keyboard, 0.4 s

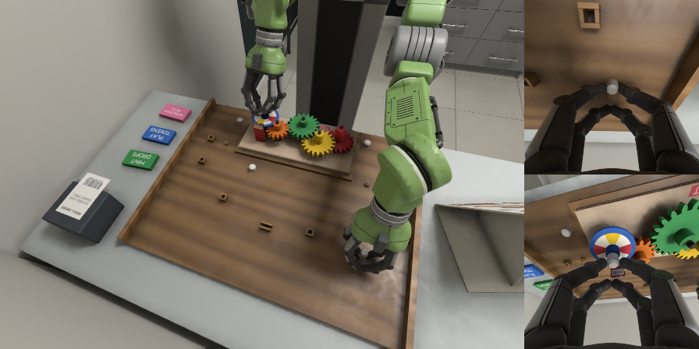R -48 473 514, -21 91 -37, 86 0 -51, 16, tips 18 -13 147, 18 18 146, -18 6 147, -18 -8 147. L 157 561 146, -9 97 -24, 94 0 -35, 13, tips 19 15 146, 18 -14 146, -18 -7 146, -18 4 146. Base. Camera 596, -8 84 54, 100 9 0

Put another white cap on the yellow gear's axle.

R> a2 r6 w1 z14 thumb 0 -9 0 index 0 10 0 middle 0 13 0 ring 0 -13 0 L> x13 thumb 0 -1 0
